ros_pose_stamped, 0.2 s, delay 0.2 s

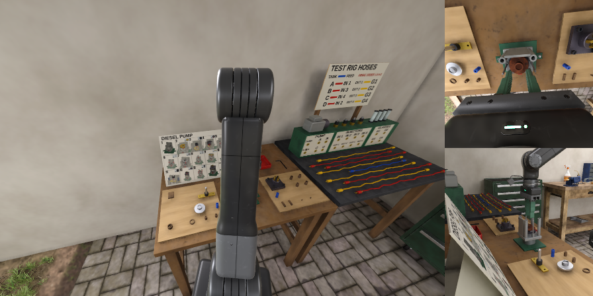R 490 -38 145, 0 0 -100, 37 -93 0, 30. Base. Camera -81 11 700, 83 11 -55, 13 -99 0
pose: {position: {x: 0.4905, y: -0.0383, z: 0.1451}, orientation: {x: 0.982, y: 0.187, z: 0.000, w: 0.000}}
gripper: {position: 0.0297}
base: {forward: 0.0000, left: 0.0000, turn_left: 0.000}

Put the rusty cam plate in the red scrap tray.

pose: {position: {x: 0.4916, y: -0.0383, z: 0.0999}, orientation: {x: 0.982, y: 0.187, z: 0.001, w: 0.000}}
base: {forward: -0.0001, left: 0.0001, turn_left: 0.000}
